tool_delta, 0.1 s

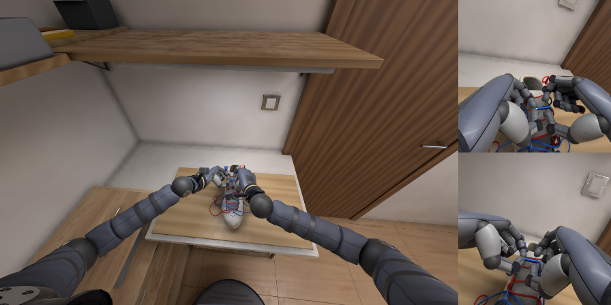R 20 558 396, -40 81 42, 12 -41 91, 5, tips 17 33 106, 18 62 108, 6 43 74, -10 40 66, -21 39 59. L 5 561 393, 80 59 -3, -2 -2 -100, 0, tips 17 -37 105, 19 -52 107, 6 -44 67, -10 -42 59, -22 -41 54. Base. Camera 1560, 0 70 71, 100 0 0

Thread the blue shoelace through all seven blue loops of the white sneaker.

R500500500500500500495t500504500i500495500m500500500r500500500l500500499 L500500500t500498499i500502499m500500500r500500500l501501500 B500500500
